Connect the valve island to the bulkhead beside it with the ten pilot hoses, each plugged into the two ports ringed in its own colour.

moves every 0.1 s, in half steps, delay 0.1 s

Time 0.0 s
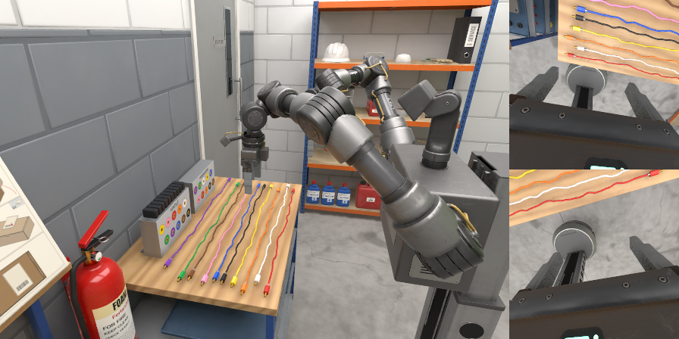C524 R555615551500600500523500597110e613539576 L496612471500600500523500597110e537545421

hold
R500496500 L500496500
R500488500e500490500 L500488500e500490500
R500478500e500478500 L500478500e499478498
R501466497e498466501 L502466499e498464497
R502456499e500456500 L502456499e500456500
R502446499e502450499 L500446500e504450502
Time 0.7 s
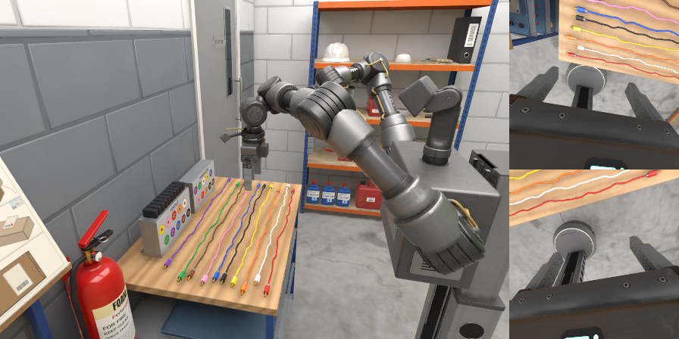C524 R554611551500600500523500597110e613535576 L496609471500600500523500597110e537542421

R500442500e504446495 L500442500e506448505
R500444500e502448496 L500444500e505450504
R500448500e501450497 L500448500e501452502
R500452500e500452500 L500454500e500452500
R499452498e500452500 L500454500e500452500
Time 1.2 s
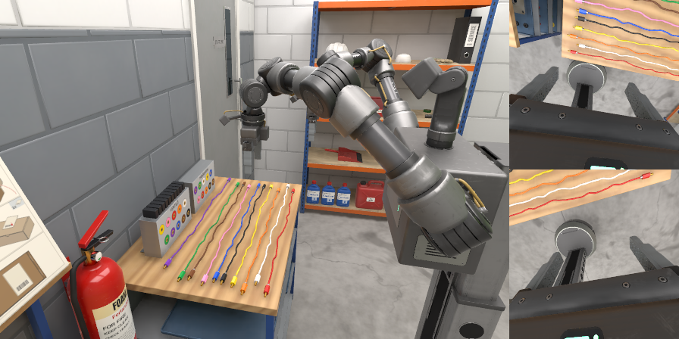C524 R555597551500600500523500597110e614523575 L497595471500600500523500597110e538529421

R500452500e500452500 L499452498e500452500
R500454500e498454501 L500452500e499454498
R500454500e500454500 L502452499e499454498
R502456499e498456501 L502456499e499456498
R502454499e500454500 L500456500e500454500
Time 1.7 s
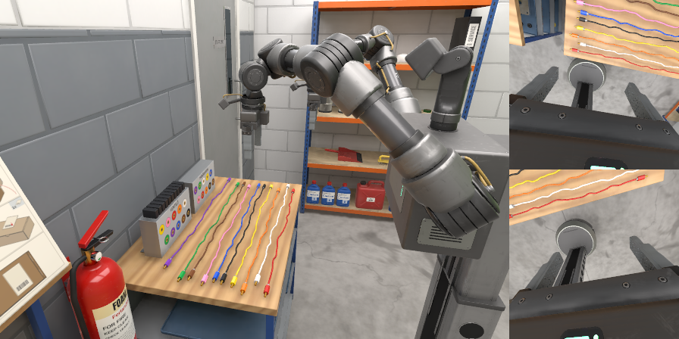C524 R555586552500600500523500597110e613512575 L497584471500600500523500597110e538518421

R500454500e500454500 L500454500e500454500
R500454500e500452500 L500452500e500454500
R500454500e500454500 L500454500e499454498
R499452498e500454500 L500454500e500454500
R499454498e500454500 L499454498e500454500
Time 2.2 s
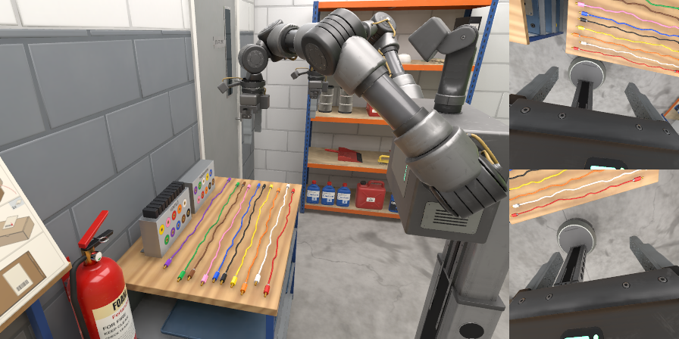C524 R555575552500600500523500597110e614500575 L497572471500600500523500597110e538507421

R500454500e500454500 L499452498e500454500
R502454499e500454500 L500454500e499454498
R502456499e499456503 L502458499e498454497
R502464499e498458504 L502464499e494456495
R500474500e496468505 L500472500e493466493
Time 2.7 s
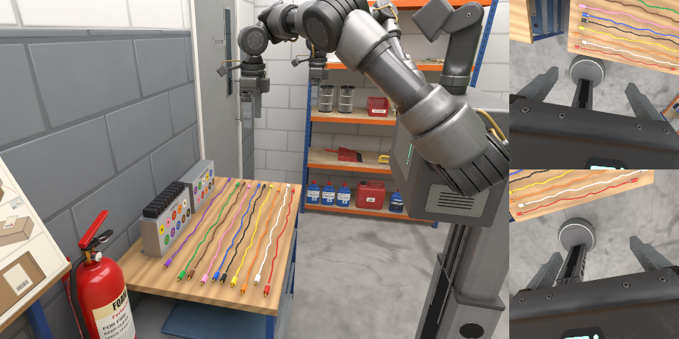C524 R555564551500600500523500597110e613489575 L496561471500600500523500597110e538495421

R500486500 Le495480496
hold
hold
R500498500
L502496499
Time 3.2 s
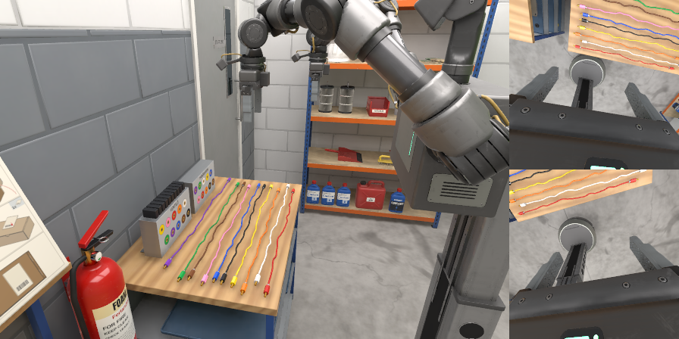C524 R555561551500600500523500597110e613485576 L496558471500600500523500597110e537491420

hold
B500500499
B500500495
B500500486
B500500475
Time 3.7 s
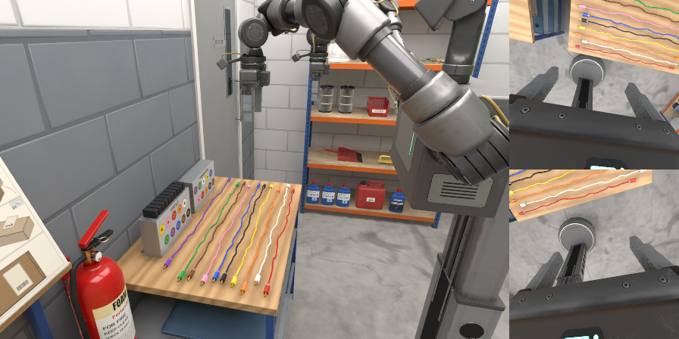C524 R555560552500600500524500597110e614485576 L497558471500600500524500597110e537491421

B500500465
L504498505 B500500457
R505500503 B500500449
B500500441
B500500435
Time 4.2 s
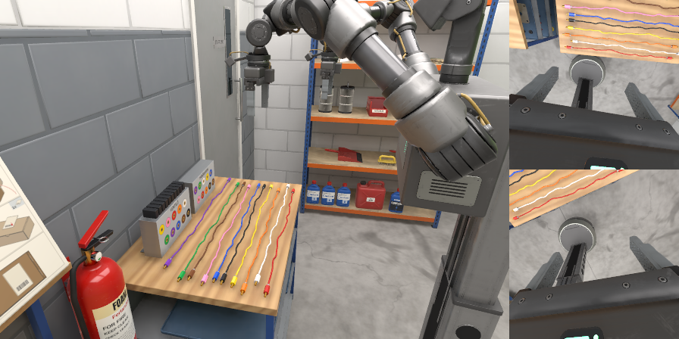C524 R570560561500600500537500593110e631485577 L501558489500600500536500593110e535491434

B500500429
R503498500 L503500500 B500500423
B500500421
B500500417
L502498501 B500500417
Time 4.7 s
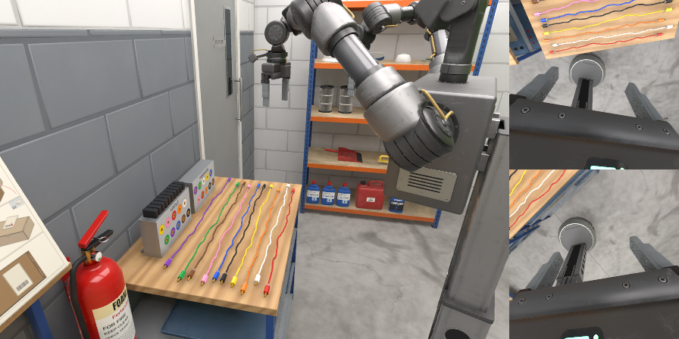C524 R603560573500600500560500580110e667485573 L518558522500600500559500580110e535491460

B500500416
B500500418
B500500419
B500500422
B500500426
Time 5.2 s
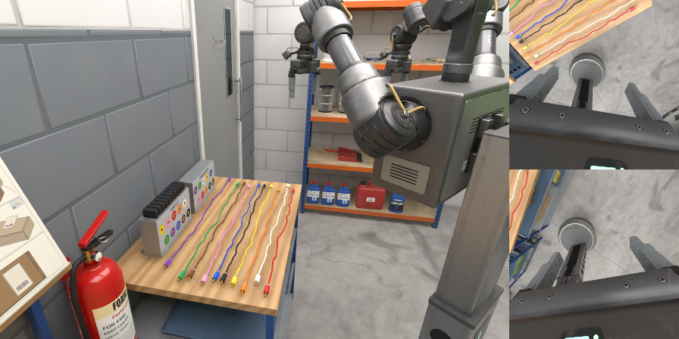C524 R643560576500600500581500559110e703485556 L546558553500600500581500559110e545491488

B500500432
B500500439
R496498500 B500500446
L496500498 B500500455
B500500463
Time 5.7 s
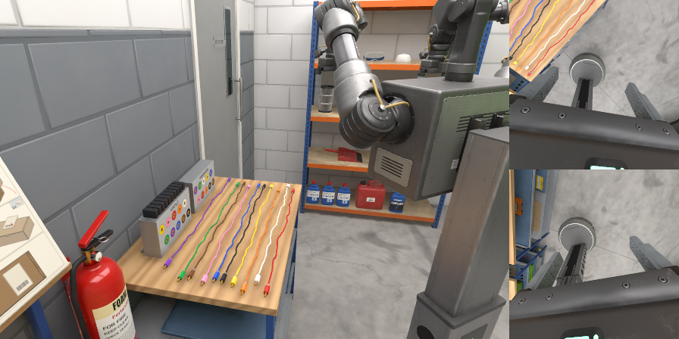C524 R674560569500600500593500538110e728485536 L575558570500600500593500538110e558491508

L496500498 B500500473
R496500500 L496500498 B500500482
B500500491
R494500500 L494500498 B505500498
B514500500
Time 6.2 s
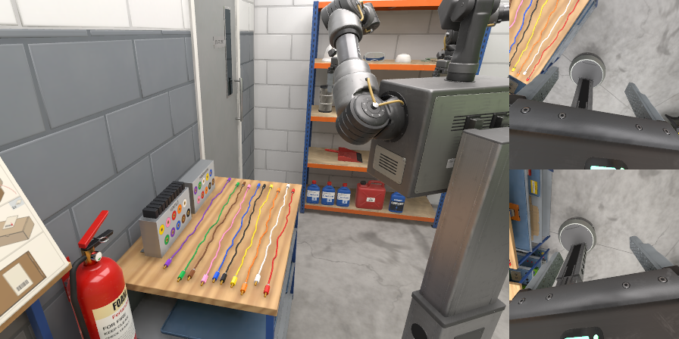C524 R685560565500600500596500529110e736485527 L587558574500600500596500529110e563491514

B527500501
L497504510 B539500500
B548500500
B557500500
R500502506 B562500500
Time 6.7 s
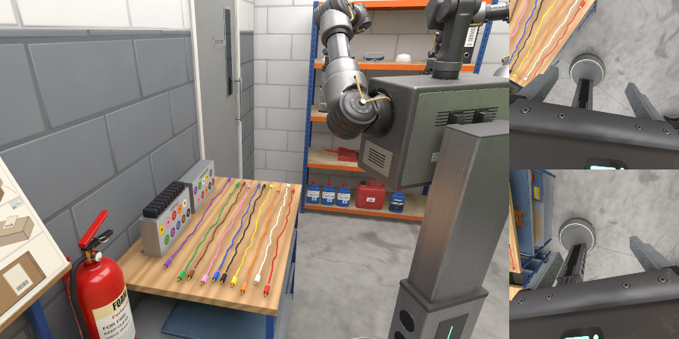C524 R680560579500600500596500529110e731485542 L582557588500600500596500529110e558491529

B566500500
B566500500
B564500500
B560500500
B553500500
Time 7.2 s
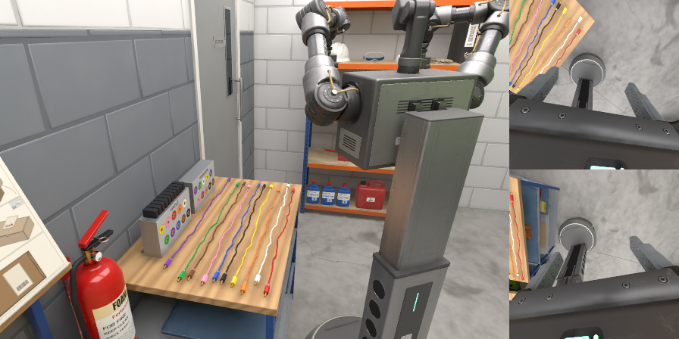C524 R670560612500600500596500529110e721485574 L572558621500600500596500529110e549491561

B545500500
B534500500
B522500500
hold
B502500504
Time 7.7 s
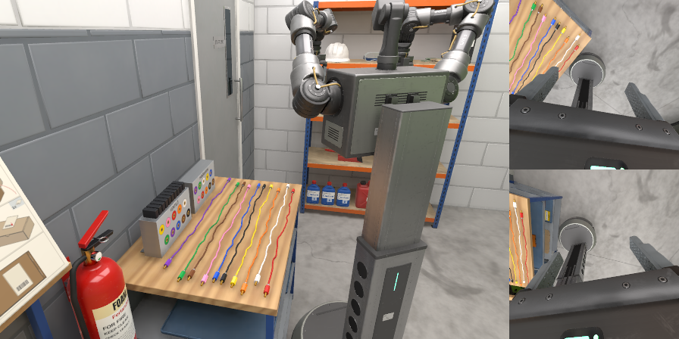C524 R664561634500600499596500529110e715485595 L565559643500600499596500529110e542491581

B499500512
B500500522
R494500504 L494502502 B500500531
B500500540
B500500549
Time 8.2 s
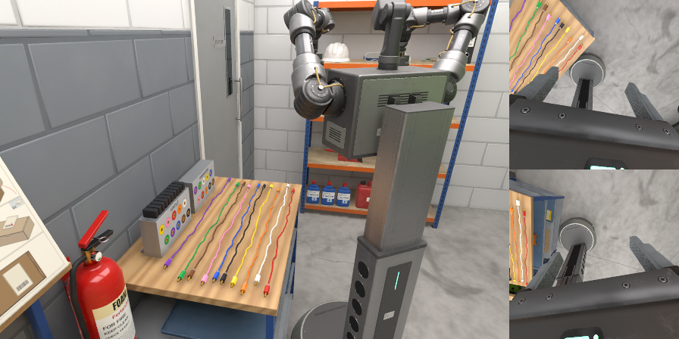C524 R658560635500600500594500534110e710485600 L559557639500600500594500534110e539491578

B500500557
R498498494 L498496494 B500500564
B500500570
B500500573
B500500578
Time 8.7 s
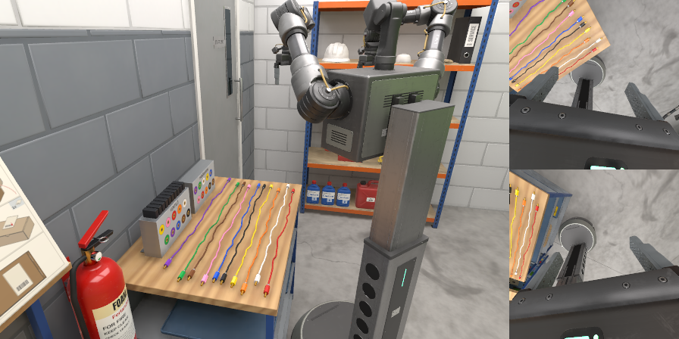C524 R630560643500600500585500553110e689485620 L532558625500600500584500554110e526491561

R498500501 B500500582
L499500497 B500500584
B500500585
R500498496 B500500584
B500500582
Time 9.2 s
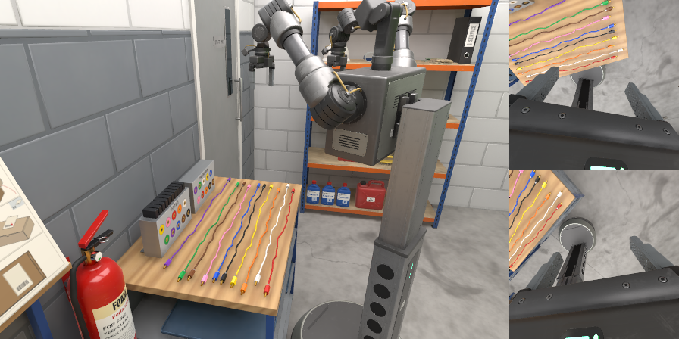C524 R590560643500600499565500576110e654485638 L502558597500600500565500576110e515490534

B500500580
L502500501 B500500577
B500500571
B500500565
B500500558
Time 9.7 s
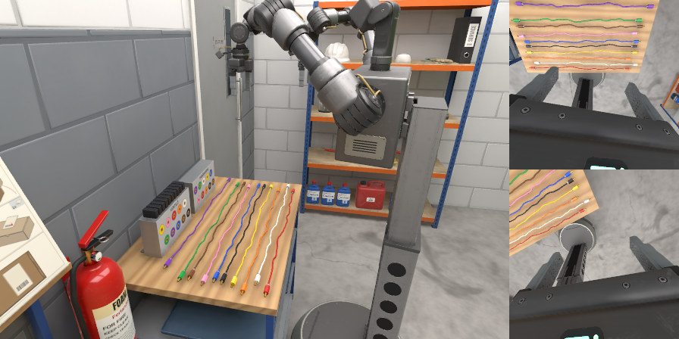C524 R554560632500600500541500591110e616485645 L482558563500600500541500591110e513490505

B500500551
R504500502 L503498503 B500500543
B500500535
L502500503 B500500525
B500500516
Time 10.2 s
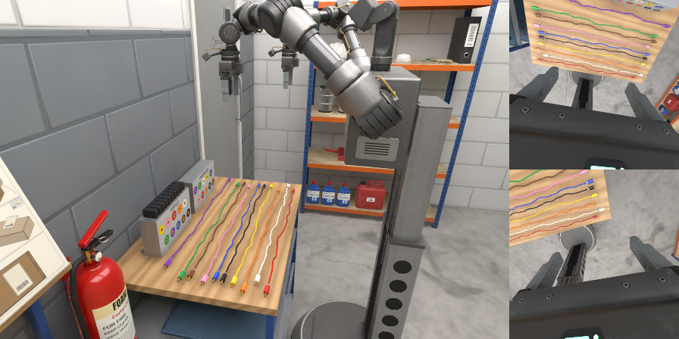C524 R534560619500600500524500597110e592485644 L476558539500600500524500597110e516491489

R504500502 L502500503
hold
hold
hold
hold
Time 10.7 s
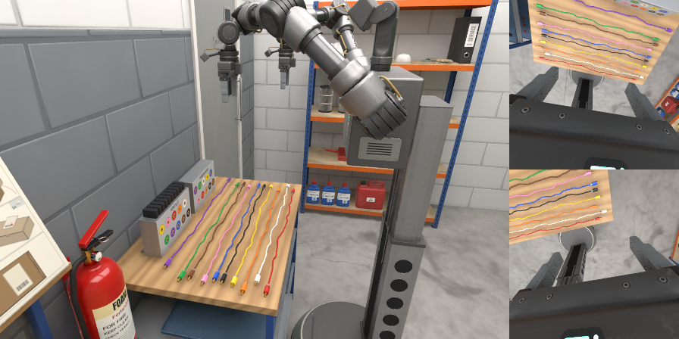C524 R531560617500600500521500598110e589485643 L475558536500600500521500598110e517491486

hold
hold
E509504
E531515
E560529
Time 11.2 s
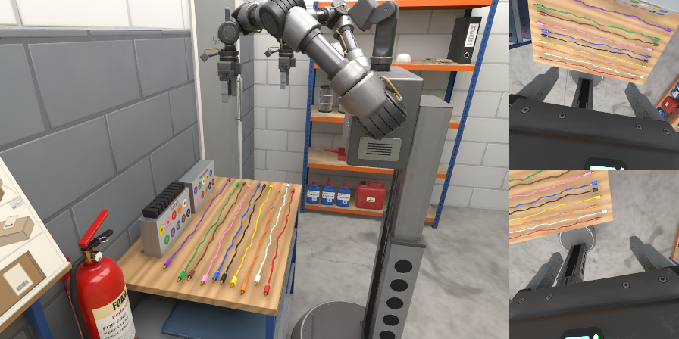C524 R531560617500600500521500598110e589485643 L475558536500600500521500598110e517491486

E579539
E577537
E553526
hold
hold
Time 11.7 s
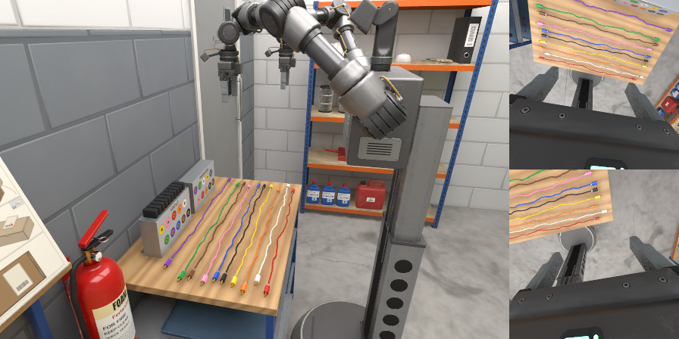C524 R531560618500600500521500598110e589485643 L475558536500600500521500598110e517491486

hold
hold
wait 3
L500502502500502500500
L502510508502508500500
L502520518506518499500
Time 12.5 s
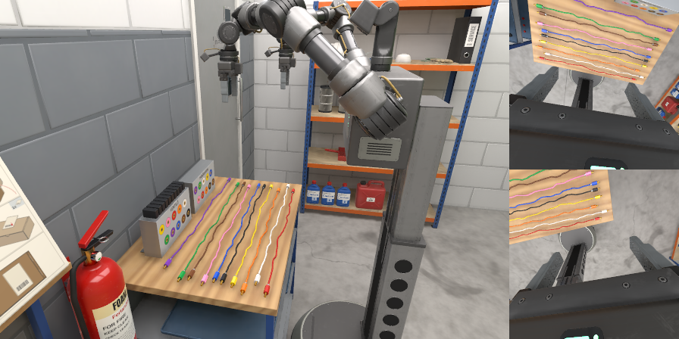C524 R531560617500600500521500598110e589485643 L475558536500600500521500598110e517491486

L504532528509526496500
L506542540512536498500
L511550551516544497500e464540493
L516554564524552497500e454550487
L521556577531558500500e447560481
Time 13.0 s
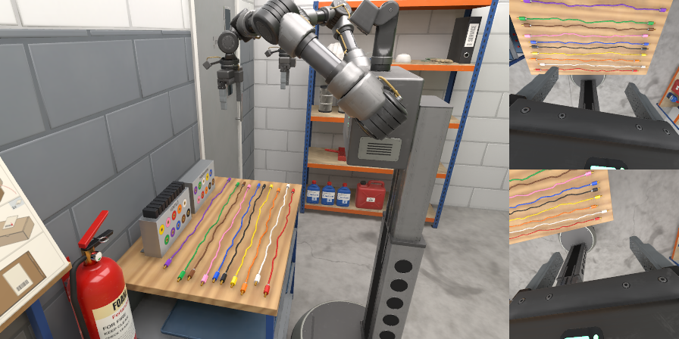C524 R531560617500600500521500598110e589485643 L477566543503600507544492590110e512496485

L527552588539562502500e446566477
L533542599548562504500e446574475
L537528607557562508500e445584471
L539506614566558513500e444594467
L536482613575552517500e445606463
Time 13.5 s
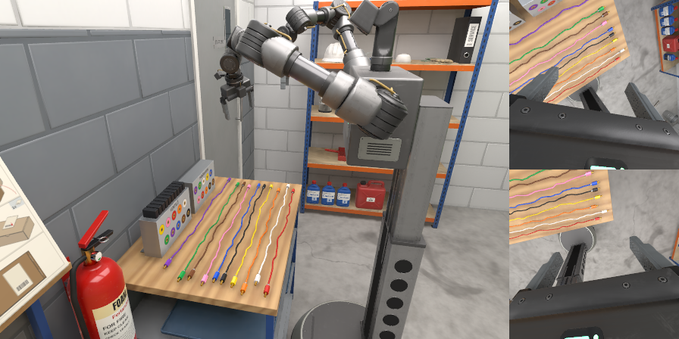C524 R531560618500600500521500598110e589485643 L483577565512592536581470550110e499512481

L525452607582542521500e450614457
L507424592589528526500e457622450
L478416568586510531500e464630446
L446456536572490532500e473644451
L422506508553472530500e484650454
